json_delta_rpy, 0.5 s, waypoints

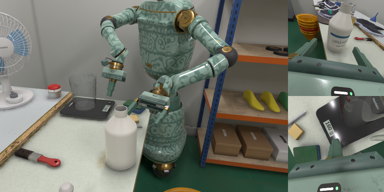R 548 185 65, 43 24 -87, 51 -86 1, 0. L 596 510 110, 89 39 -25, 39 -92 -1, 110. Camera 985 1006 495, -56 -71 -43, -80 60 4

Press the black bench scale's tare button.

{"right": {"position": {"x": 4.0, "y": 5.7, "z": -11.6}}, "left": {"position": {"x": 0.0, "y": 0.1, "z": -0.1}}}
